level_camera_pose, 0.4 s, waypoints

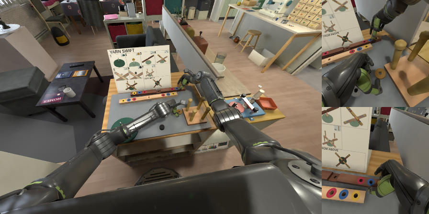R 138 560 624, -50 87 1, 2 0 100, 28, tips 15 17 125, 15 76 125, 6 44 74, -10 40 66, -21 39 60. L 110 586 409, 50 87 3, 7 -1 -100, 29, tips 16 -16 107, 16 -78 108, 6 -44 74, -10 -40 66, -22 -39 60. Head -9 53. Camera 624, 0 80 60, 100 0 0
R535640406450587501502500600028t500500500i500500500m500500500r500500500l500500500 L527646352550587503507499400029t500500500i500500500m500500500r500500500l500500500 E500500

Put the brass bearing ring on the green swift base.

R535640406450587501502501600027m500499500 L532654353550587503507499400029r500500501
